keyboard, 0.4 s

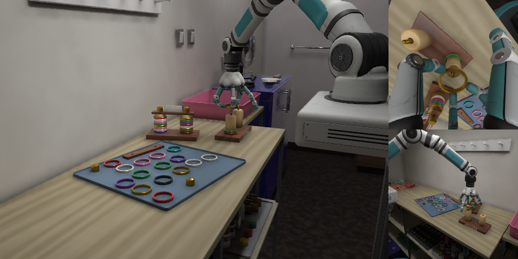R 158 300 1453, 0 100 1, -59 1 -81, 55, tips 0 -36 137, 100 -32 139, 20 28 136, -21 28 136, -99 -32 139. Base. Camera 443, 0 27 96, 100 0 0

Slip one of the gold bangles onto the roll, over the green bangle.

> a2 f55 x15
